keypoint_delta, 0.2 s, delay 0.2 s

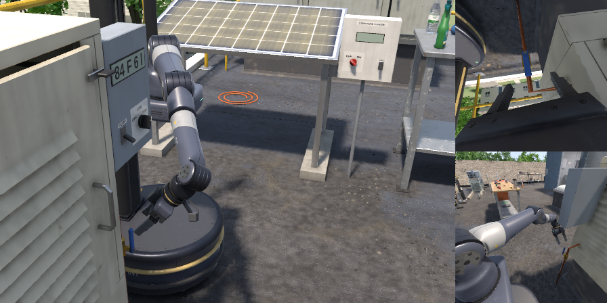R -228 762 1099, -68 73 10, -9 5 -99, 80. Camera 1425, 1 44 90, 100 -2 0

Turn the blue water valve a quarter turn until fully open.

R516483497501499501501500502
